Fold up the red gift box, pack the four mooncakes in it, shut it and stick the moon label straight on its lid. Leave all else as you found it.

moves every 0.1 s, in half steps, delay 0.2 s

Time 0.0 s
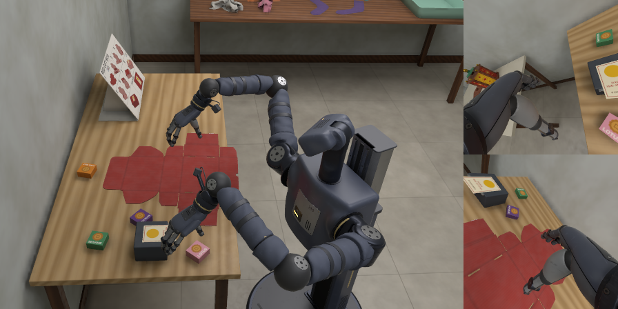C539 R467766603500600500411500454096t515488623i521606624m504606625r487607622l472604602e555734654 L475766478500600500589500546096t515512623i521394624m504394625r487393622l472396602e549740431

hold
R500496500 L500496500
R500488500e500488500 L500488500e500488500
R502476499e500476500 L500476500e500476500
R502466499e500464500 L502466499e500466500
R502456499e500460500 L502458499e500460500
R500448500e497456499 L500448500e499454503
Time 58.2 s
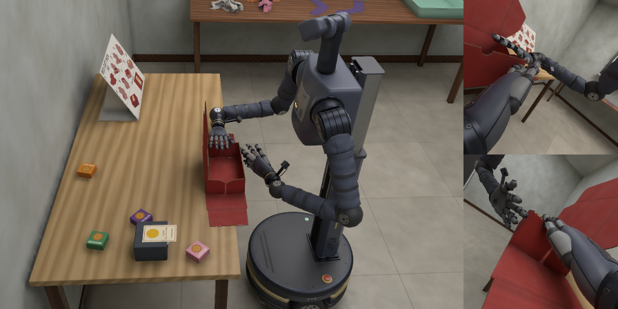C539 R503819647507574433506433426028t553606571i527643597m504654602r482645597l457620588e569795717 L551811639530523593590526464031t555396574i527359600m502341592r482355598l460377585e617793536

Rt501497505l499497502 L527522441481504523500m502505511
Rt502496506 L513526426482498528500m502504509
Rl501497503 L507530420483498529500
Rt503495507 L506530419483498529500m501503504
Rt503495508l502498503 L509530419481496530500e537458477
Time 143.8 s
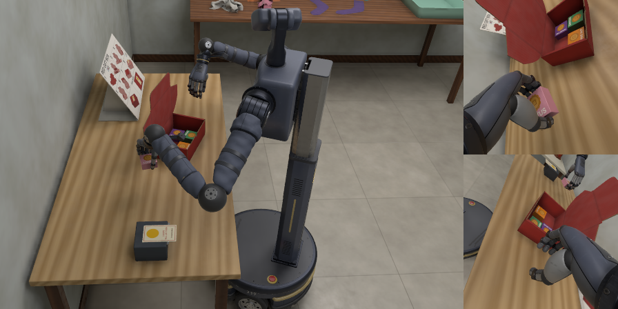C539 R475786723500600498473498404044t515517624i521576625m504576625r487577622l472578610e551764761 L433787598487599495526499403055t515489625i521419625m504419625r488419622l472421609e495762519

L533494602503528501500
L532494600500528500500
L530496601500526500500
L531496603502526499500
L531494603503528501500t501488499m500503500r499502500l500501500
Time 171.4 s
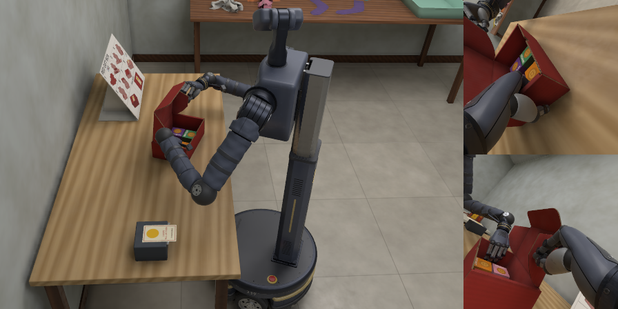C539 R458784697456551426475414456000t512543623i521549625m504553625r487551622l473553610e558794730 L449818637486599506471502404003t517465625i517447625m505446624r487447621l473448609e486782546

R480498479499534498500
R480500479499534498500e531508474
R478500480500532500500
R486500485500528500500t502502500
R523498502502506496500
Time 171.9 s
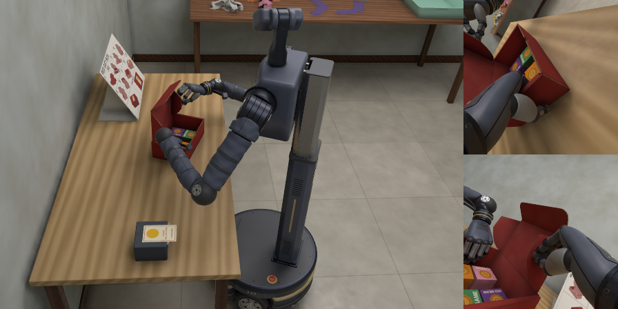C539 R453782691434550445461414468000t512542623i522549625m504553625r487551622l473553610e568797722 L449818637486599506471502404003t517465625i517447625m505446624r487447621l473448609e486782546

R562496520505484492500
R578494531508472490500
R576496531508470490500i499500500
R545498519504480495500
R513500506
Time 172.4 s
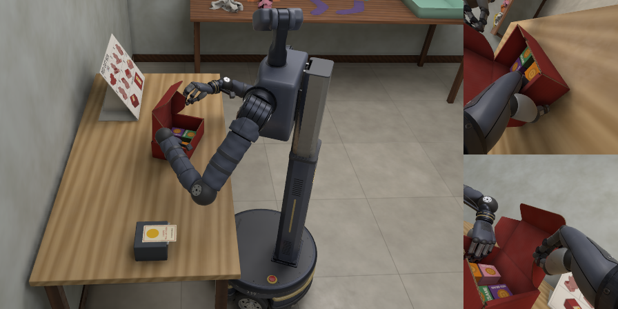C539 R464781693435555447458416465000t513543623i523550625m504553625r487551622l473553610e578793726 L449818637486599506471502404003t517465625i517447625m505446624r487447621l473448609e486782546

hold
hold
hold
Rt502502500
R492504503
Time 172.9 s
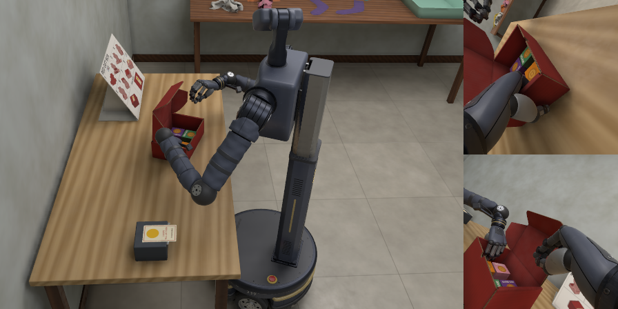C539 R470780695441557443460418460000t513543623i522551625m504553625r487551622l473553610e582791729 L449818637486599506471502404003t517465625i517447625m505446624r487447621l473448609e486782546

R489506502
hold
Ri500498499
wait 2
R506510499510498496500 L494524499t501478492i503512496m500504499r500502499l500501500
R515516493520494495500 Lt500495499i501503500m500501500r500501500
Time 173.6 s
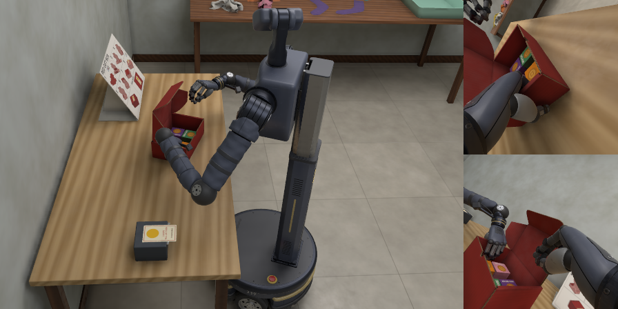C539 R470780695441557443460418459000t513543623i522550625m504553625r487551622l473553610e581791729 L449818637486599506471502404003t517465625i517447625m505446624r487447621l473448609e486782546

R509512492527492495500 L494522499t500501500i499499500m500499500r500499500l500499500
R497506495529490494500 Lt499502500i499497500m500497500r500497500
R490504495532490494500 L495520496t500502499i499495500m500496500r500496500l499495500
R490506495534490493500 L495518496499498498500t500502499i499492500m500495500r500493500l500493500
R491506494534490493500 L497516495t499501499i500490501m500494501r500494500l499490500
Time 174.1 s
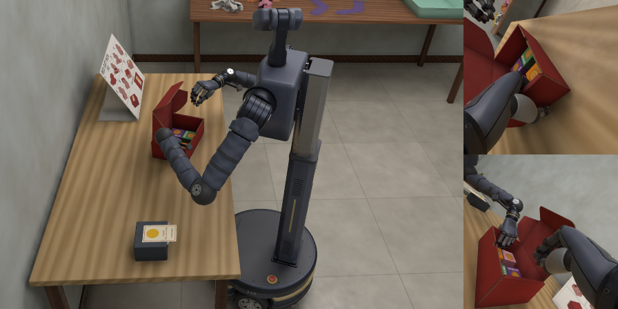C539 R472783694447571453460430441000t513543623i522550625m504553625r487551622l473553610e581786737 L449818638487599506471502404008t517469625i517447624m504445624r487445621l473447609e486782546

R492504495534490493500 L497512495497498499500t498500500i501489503m500494502l500493500
R491504496532490494500 Li504489503m499494501r500498501l500495500
R492506495532490494500 L500510500498498501500t499499500i504489503m499497501
R494506494534490493500 L503510501i503488503m500499500
R494504494534490493500 L504508500i504488503m500501500
